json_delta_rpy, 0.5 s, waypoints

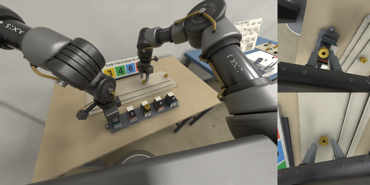R 624 -142 903, 0 0 -100, -84 -54 0, 42. L 328 67 967, 0 0 -100, 94 33 0, 29. Base. Head -10 50. Camera 125 -13 1363, 63 -11 -77, -17 -99 0

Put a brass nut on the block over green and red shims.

{"right": {"position": {"x": -0.6, "y": 0.3, "z": -22.9}, "rotation": {"roll": 0.1, "pitch": 0.0, "yaw": -0.1}}, "left": {"position": {"x": 0.3, "y": -0.2, "z": 0.3}, "grip": 0.00}, "head": {"pan": -0.1, "tilt": 0.0}}
